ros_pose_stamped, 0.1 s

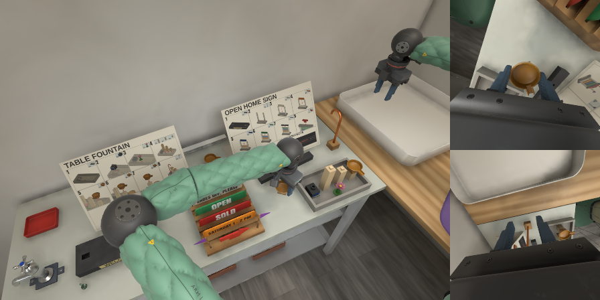R 695 -630 262, 0 0 -100, -99 14 0, 45. L 634 -114 93, 0 0 -100, 98 19 0, 55. Camera 251 278 924, 60 -27 -75, -49 -87 -8
right_pose: {position: {x: 0.6950, y: -0.6302, z: 0.2625}, orientation: {x: -0.657, y: 0.754, z: 0.001, w: 0.000}}
right_gripper: {position: 0.0454}
left_pose: {position: {x: 0.6342, y: -0.1140, z: 0.0928}, orientation: {x: 0.636, y: 0.772, z: 0.001, w: 0.002}}
left_gripper: {position: 0.0551}

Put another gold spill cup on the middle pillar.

right_pose: {position: {x: 0.6952, y: -0.6307, z: 0.2620}, orientation: {x: -0.657, y: 0.753, z: 0.001, w: 0.001}}
left_pose: {position: {x: 0.6248, y: -0.1517, z: 0.1325}, orientation: {x: 0.697, y: 0.717, z: 0.000, w: 0.001}}
left_gripper: {position: 0.0452}
